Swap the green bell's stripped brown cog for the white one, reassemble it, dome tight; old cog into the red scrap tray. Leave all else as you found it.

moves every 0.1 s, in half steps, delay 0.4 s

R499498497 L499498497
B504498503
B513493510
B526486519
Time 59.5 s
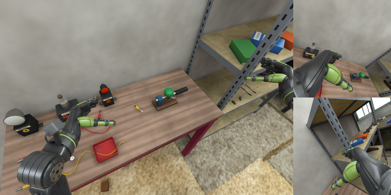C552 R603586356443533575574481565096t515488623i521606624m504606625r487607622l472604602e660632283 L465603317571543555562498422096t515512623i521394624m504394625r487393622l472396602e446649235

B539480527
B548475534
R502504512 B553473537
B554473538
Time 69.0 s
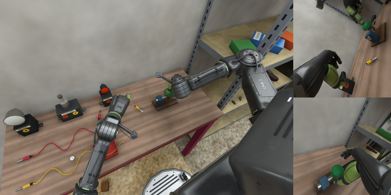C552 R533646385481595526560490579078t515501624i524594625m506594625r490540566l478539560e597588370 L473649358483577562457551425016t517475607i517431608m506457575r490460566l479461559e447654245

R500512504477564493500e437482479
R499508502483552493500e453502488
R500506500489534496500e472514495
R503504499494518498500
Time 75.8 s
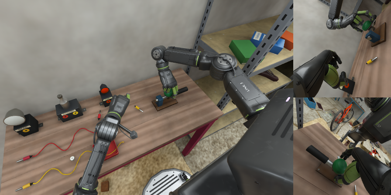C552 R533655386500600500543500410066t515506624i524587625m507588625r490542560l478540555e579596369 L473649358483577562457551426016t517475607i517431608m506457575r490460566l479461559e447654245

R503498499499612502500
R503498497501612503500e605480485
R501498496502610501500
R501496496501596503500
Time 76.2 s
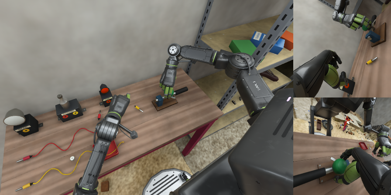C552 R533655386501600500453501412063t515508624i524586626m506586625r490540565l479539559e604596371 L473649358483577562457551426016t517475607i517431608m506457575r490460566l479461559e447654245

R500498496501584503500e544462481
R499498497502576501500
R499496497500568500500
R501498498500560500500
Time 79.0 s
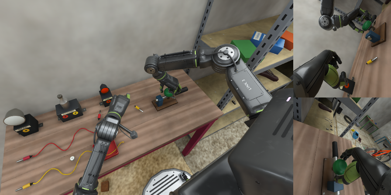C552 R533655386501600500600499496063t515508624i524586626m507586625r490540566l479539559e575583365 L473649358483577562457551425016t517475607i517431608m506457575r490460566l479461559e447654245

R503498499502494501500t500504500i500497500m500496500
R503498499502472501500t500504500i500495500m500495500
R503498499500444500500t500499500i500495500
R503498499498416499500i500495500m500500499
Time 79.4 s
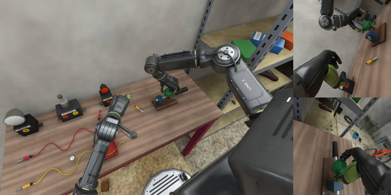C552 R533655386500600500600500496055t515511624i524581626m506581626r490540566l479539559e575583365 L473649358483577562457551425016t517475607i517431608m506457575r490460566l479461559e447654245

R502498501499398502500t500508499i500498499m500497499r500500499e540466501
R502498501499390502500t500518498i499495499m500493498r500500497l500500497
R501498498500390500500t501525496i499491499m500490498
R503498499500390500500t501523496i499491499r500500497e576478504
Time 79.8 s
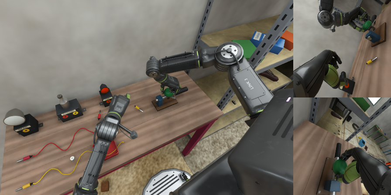C552 R534655386500600500594500534051t516512624i524578626m506579626r490540566l479539559e578580365 L473649358483577562457551426016t517475607i517431608m506457575r490460566l479461559e447654245

R503498499500388500500t501523496i499489499m500489498r500500497l501501498e598500508
R504498500500388500500l501501498
R504498500500390500500r500500497l501501498e614536504
R502498501500392500500r500500497l500500498
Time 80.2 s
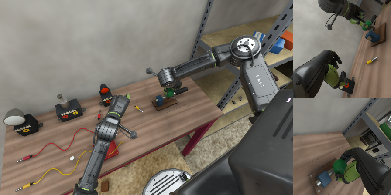C552 R533655386500600500549500587048t516515624i523578625m506578625r490540563l479539557e588575366 L473649358483577562457551426016t517475607i517431608m506457575r490460566l479461559e447654245

R502498501499396502500
R504498501499408502500r500501498l500500498
R504498501499422502500
R502498501498432499500
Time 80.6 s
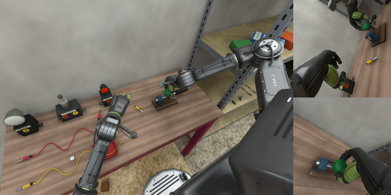C552 R533655386501600500469500595048t516515624i524578626m506578625r490540560l479540554e610577367 L473649358483577562457551426016t517475607i517431608m506457575r490460566l479461559e447654245

R502498501498436499500t499523496i499489498r499501499l500501499
R501498503499438502500e514526501
R501498503499440502500e512550507
R501498503498440499500r500501499l500501499e505564510
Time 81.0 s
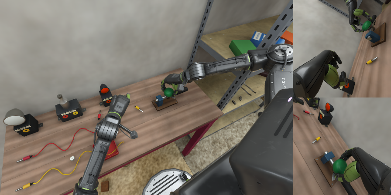C552 R533655385500600501417500556048t516515625i524578626m506578625r491541558l479540552e625582365 L473649358483577562457551425016t517475607i517431608m506457575r490460566l479461559e447654245

R501498503498432499500e488572515
R499498502498422499500e476578516
R502498501498412499500
R502498501497400501500
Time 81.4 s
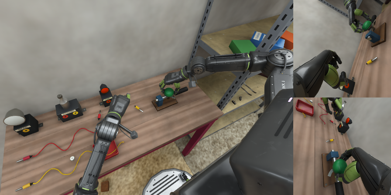C552 R534655386500600501401500514048t516515625i524578625m506578626r490542557l478541552e628587365 L473649358483577562457551426016t517475607i517431608m506457575r490460566l479461559e447654245

R500498500498390499500
R500498500498386499500
R500498500498388499500e383494512
R500498500498388499500
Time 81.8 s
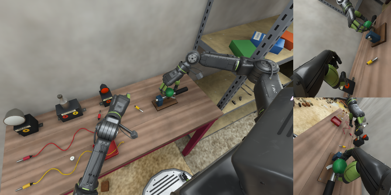C552 R534655386500600501410501456048t516515625i524578625m507578626r490542556l478542551e623601368 L473649358483577562457551426016t517475607i517431608m506457575r490460566l479461559e447653245

R500496500501388498500e386488496
R499498497499388497500t499521496m500487497r500501500
R499498497499388497500e410472482
R501496498501388498500e429454483
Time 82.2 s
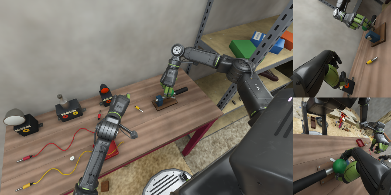C552 R534655386499600501472500404048t516516625i524578625m507579626r490542556l478542551e603603372 L473649358483577562457551425016t517475607i517431608m506457575r490460566l479461559e447654245

R501496498501394498500e450458485
R501496498501410498500
R501496498499436497500e481482493
R501496498501468498500
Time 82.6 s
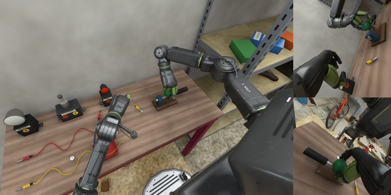C552 R534655386499600500551501414048t516516625i524578625m507579626r490543556l478542551e582600370 L473649358483577562457551425016t517475607i517431608m506457575r490460566l479461559e447654245

hold
R501496498500500500500
hold
hold
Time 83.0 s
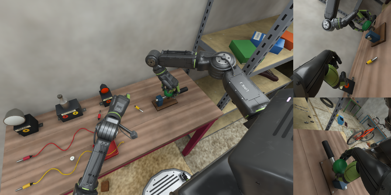C552 R534655386500600500590500456048t515515625i524578625m507579626r490543556l478542551e576593367 L473649358483577562457551425016t517475607i517431608m506457575r490460566l479461559e447654245

Rt500513498i499493499m500492498
Rt500502500i500499500m500499500
R501496498500502500500t500498500i500502500m500502500
R501496498500506500500t500496500i500504500m500504500
R501498496500528500500t500492500i500507500m500507500r500499501l500499501
R503498497500556500500i500507500r500500503l500500503
R504500500500584500500t500496500i500503500m500503500r500499504l500499504e515516506
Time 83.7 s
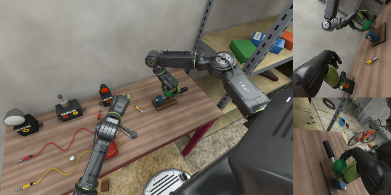C552 R534655386500600500590500457050t515514625i524579625m507580626r490543556l478542551e576593367 L473649358483577562457551425016t517475607i517431608m506457575r490460566l479461559e447654245

R503500499500602500500r500499503l501498506
R503498499500610500500t500501500r500497504
R504498500500612500500r500498504l500499502e573508516
R504498500502612501500r500498503l500500502
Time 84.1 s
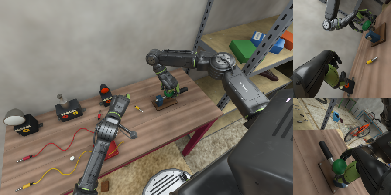C552 R533655386500600500574500433064t515507625i524586626m507587626r490543558l478542553e577595368 L473649358483577562457551425016t517475607i517431608m506457575r490460566l479461559e447654245

R503498499501612503500r500500502e604492509
R503498499499612502500r500500502
R503496499500610500500
R501498498502610501500l501499501e605482484
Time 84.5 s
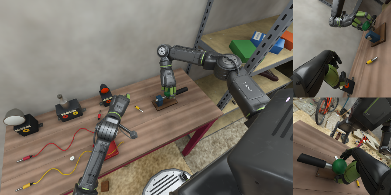C552 R533655386501600500513500401064t515507625i524586626m507587626r490540562l478540558e587597370 L473649358483577562457551425016t517475607i517431608m506457575r490460566l479461559e447654245

R501498496502610501500r500501501
R501498496501598503500e572464477
R500496496501584503500
R499498497502576501500
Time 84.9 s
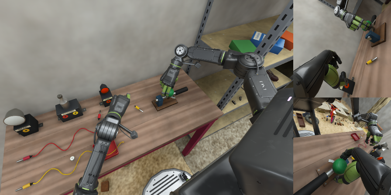C552 R534655386501600500436501423063t515508625i524586626m507587626r490540565l478540559e610595371 L473649358483577562457551425016t517475607i517431608m506457575r490460566l479461559e447654245

R499498497500568500500
R500498496500560500500
R501496496500556500500e491456490
R501496496500556500500e495480496
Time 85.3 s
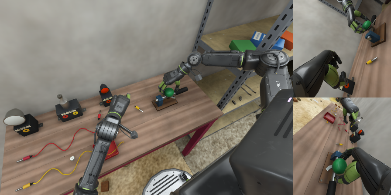C552 R534655386500600500401500485063t515508625i524586626m507587626r490540566l479539560e625588367 L473649358483577562457551425016t517475607i517431608m506457575r490460566l479461559e447654245

R501498496500562500500e498514506
R501500498500568500500e497536512
R499498502502570501500e487544516
R497498501502582501500e464534520
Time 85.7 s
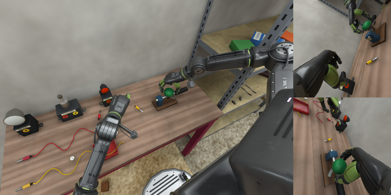C552 R534655386500600500406500535063t515508625i524586626m507587626r490540566l479539560e625577364 L473649358483577562457551425016t517475607i517431608m506457575r490460566l479461559e447654245

R498496499500600500500
R499496497500612500500
R499496497501614498500e395492515
R499500497501612498500e388494507
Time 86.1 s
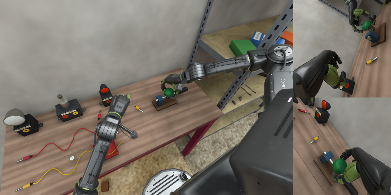C552 R534655386500600500429500571063t515508625i524586626m507587626r490540566l479539560e625583366 L473649358483577562457551425016t517475607i517431608m506457575r490460566l479461559e447654245

R501498498501612498500e395492499
R501498498501614498500
R501498498501614498500e409502490
R501500496498612499500e419486483
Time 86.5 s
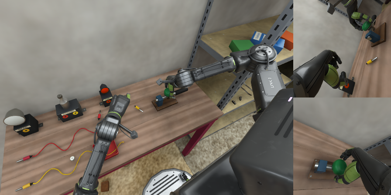C552 R534655386499600500499500600063t515508625i524586626m507587626r490540566l479539560e608585370 L473649358483577562457551425016t517475607i517431608m506457575r490460566l479461559e447654245

R503496499500610500500e427478478
R503496499502596501500e448492484
R501496498500576500500e465504491
R503498499500546500500
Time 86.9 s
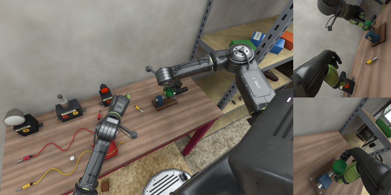C552 R533655386500600500574500568063t515508625i524586626m507587626r490540566l479539560e587585369 L473649358483577562457551425016t517475607i517431608m506457575r490460566l479461559e447654245

R503500499500518500500
hold
hold
Rt500502500i500497500m500496500
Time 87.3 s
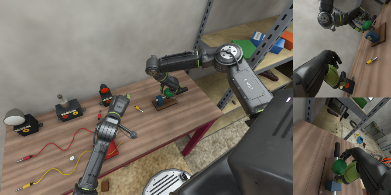C552 R533655386500600500600500504063t515508625i524586626m507587626r490540566l479539560e576583365 L473649358483577562457551426016t517475607i517431608m506457575r490460566l479461559e447654245

R502498501t500511500i500488500m500488500
R502498501500498500500
R502498501500494500500t500509500i500495500m500494500
R501498498500470500500t500502500m500497499
R501498498500444500500t501510498i499494499m499493498r500500498l500500498e514476497
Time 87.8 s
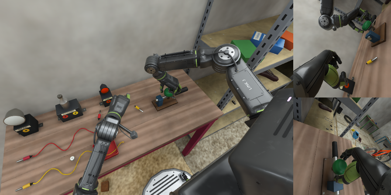C552 R533655386500600500600500496061t515509625i524584626m507584626r490540566l479539560e575583365 L473649358483577562457551425016t517475607i517431608m506457575r490460566l479461559e447654245

R503498499500416500500t501519496i499490498m499489496r500500497l500500497
R503498499500398500500t501521496i499488498m500488497l501500497
R503496499500390500500t501522496i499488498m500487497r500500497l501500497e555466502
R503496499499390502500r500500497
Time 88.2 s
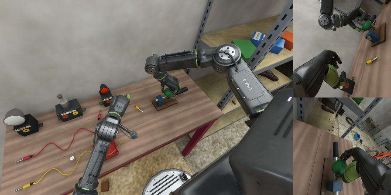C552 R534655386500600500600500505050t515514625i524578626m507579626r490540566l479539560e576583365 L473649358483577562457551425016t517475607i517431608m506457575r490460566l479461559e447654245

R503496499499390502500l500500498
R503498499500388500500t500523496r500500497l500500498e598504508
R503498499500388500500
R503498499500390500500r499500497l500501498e613532504
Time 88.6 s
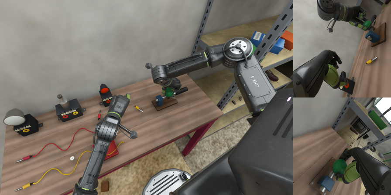C552 R533655386500600500573500568047t515515624i524577625m506577625r491540563l479539557e584576366 L473649358483577562457551426016t517475607i517431608m506457575r490460566l479461559e447654245

R503498499500390500500
R504498500499394502500
R504498500499408502500r500501499l500501499
R504498500500424500500
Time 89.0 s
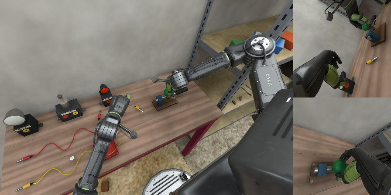C552 R533655386500600500499500600047t516514624i524576625m506577625r491540559l479539554e604575367 L473649358483577562457551425016t517475607i517431608m506457575r490460566l479461559e447654245

R504498501498432499500
R504498501497436501500t499522496r500501499l500501499
R504498501499438502500e512530503
R501498503500440500500e510552508
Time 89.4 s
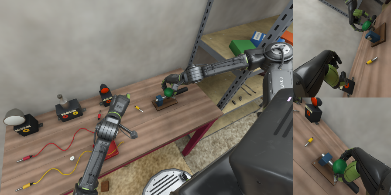C552 R533655386500600500430500571047t516515624i524577625m506577626r490540558l479540552e623581365 L473649358483577562457551425016t517475607i517431608m506457575r490460566l479461559e447654245

R501498503498438499500r500501499e502564512
R501498503498430499500e490572513
R501496503497420501500e474580518
R501498503497410501500
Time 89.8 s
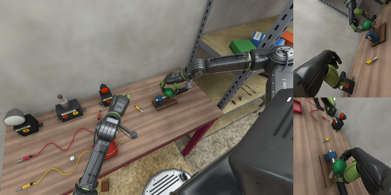C552 R533655385500600501405500530047t516515625i524577625m506577626r490541557l478541551e628584365 L473649358483577562457551425016t517475607i517431608m506457575r490460566l479461559e447654245

R501498503498398499500t498522496m500488497r499501500
R502496501498390499500
R501496503498388499500
R499498502498388499500e382492511
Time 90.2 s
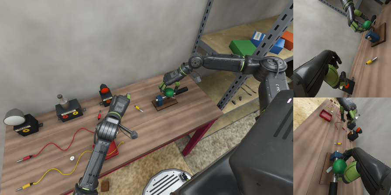C552 R534655386500600501402501478047t516515625i524577625m506577626r490542556l478542551e626599367 L473649358483577562457551425016t517475607i517431608m506457575r490460566l479461559e447654245

R500496500499388497500
R500496500499388497500
R500496500499388497500e398482486
R498496499499388497500e415468481
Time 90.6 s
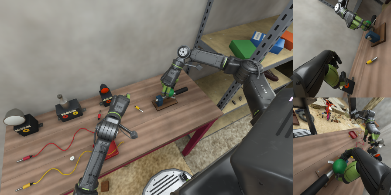C552 R534655386499600501455501411047t516515625i525577625m507578626r489543556l478542551e602603372 L473649358483577562457551425016t517475607i517431608m506457575r490460566l479461559e447654245

R498494499501388498500e430452481
R498492499500396500500e453452484
R499490497501414498500e472466489
R499490497499440497500e486482492
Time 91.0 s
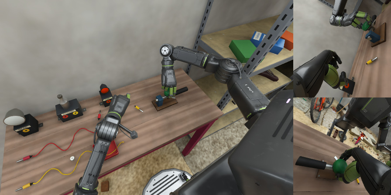C552 R534655386499600501535501406047t514516624i525577625m506578626r489543556l478542551e582600370 L473648358483577562457551425016t517475607i517431608m506457575r490460566l479461559e447653245

R501490498498470499500e491490496
R501490498500492500500
hold
hold
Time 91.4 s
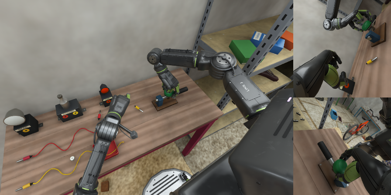C552 R534655386499600501584501446047t514516624i525577625m506578626r489543556l478542551e577593368 L473649358483577562457551425016t517475607i517431608m506457575r490460566l479461559e447654245

R499494497t500512498i499493499m500492498
R500496496500502500500t500501500i500499500m500499500
Rt500498500i500502500m500502500
R499498497500506500500t500496500i500504500m500504500
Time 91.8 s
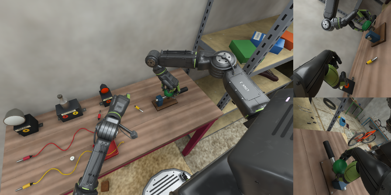C552 R534655386500600500591500458047t513516624i524577625m506578626r489543556l478542551e576592367 L473649358483577562457551425016t517475607i517431608m506457575r490460566l479461559e447654245

R501498498500528500500t500492500i500508500m500508500r500499502l500499501
R501498496500556500500t501493500i499508500m500507499r501497503l501498503
R503498499500584500500t501496500i499505500m500503499r500498506l501498505e515518506
R503500499500602500500t501500500i499501500r500499505l500500504
R504500500500610500500t501501500l500500502e552512514
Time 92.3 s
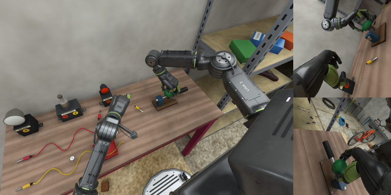C552 R533655386500600500590500456052t513513625i525580625m507581626r489543556l478542551e576592367 L473649358483577562457551425016t517475607i517431608m506457575r490460566l479461559e447654245

R504500500500612500500i500499500m500499500r500500502l500500502
R504498500500612500500r500500502e590498512
R503498497499612502500r500500502
R501498496501612503500r500500502l501500502e611490501
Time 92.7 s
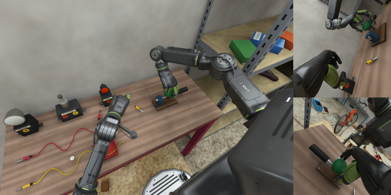C552 R533654386500600500552500415065t514507625i524587625m507587625r490541562l478540556e579596369 L473649358483577562457551425016t517475607i517431608m506457575r490460566l479461559e447654245

R501496498502612501500r500500502
R503498499500612500500
R501498498501610503500e592472478
R501498496501598503500
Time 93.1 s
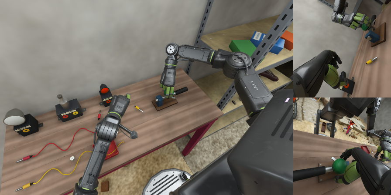C552 R534655386500600500462500407063t515508625i524586625m507586625r490541564l478540558e604595371 L473649358483577562457551425016t517475607i517431608m506457575r490460566l479461559e447654245

R501496496502586501500
R500500496502578501500e523446481
R499498497502568501500
R499496497500560500500
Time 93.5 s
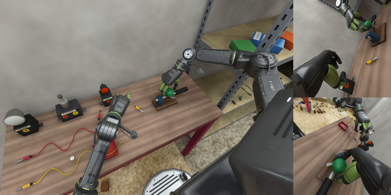C552 R534655386501600500411501455063t515508625i524586625m507586625r490541566l479540559e619592369 L473649358483577562457551425016t517475607i517431608m506457575r490460566l479461559e447654245

R500496496498554499500e488460491
R501498496500554500500e497486497
R501500496500560500500e500512504
R501498498500566500500e500532511
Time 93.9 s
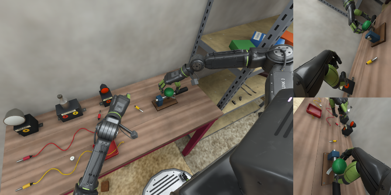C552 R534655386500600501401500512063t515508625i524586625m507586625r490541566l479540559e625581365 L473649358483577562457551425016t517475607i517431608m506457575r490460566l479461559e447654245

R500496500502568501500e490540515
R499498502502580501500e473536519
R498498499500598500500
R499498497500610500500
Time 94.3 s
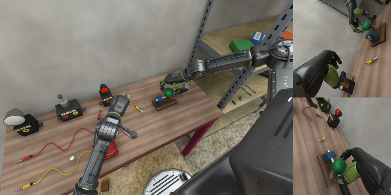C552 R534655386501600500414501550063t515508625i524586625m507586625r490541566l479540559e624577364 L473649358483577562457551425016t517475607i517431608m506457575r490460566l479461559e447654245

R499496497502612501500e396488513
R499498497501612498500
R501498498501614498500e390494500
R501498498501614498500
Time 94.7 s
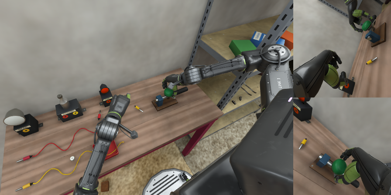C552 R534655386500600499457501590063t515508625i524586625m507586625r490541566l479540559e618583367 L473649358483577562457551425016t517475607i517431608m506457575r490460566l479461559e447654245

R501498498500612500500e412512493
R501500496498612499500e422500486
R501498496498612499500e424490481
R501496498500598500500e442494484
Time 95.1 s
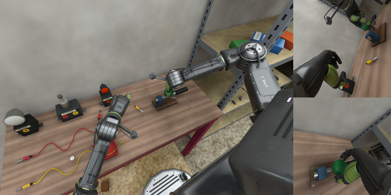C552 R534655386499600500537500593063t515508625i524586625m507586625r490541566l479540559e597582369 L473649358483577562457551425016t517475607i517431608m506457575r490460566l479461559e447654245

R500496500502580501500e462498487
R502498501500550500500
R503498499500520500500
hold
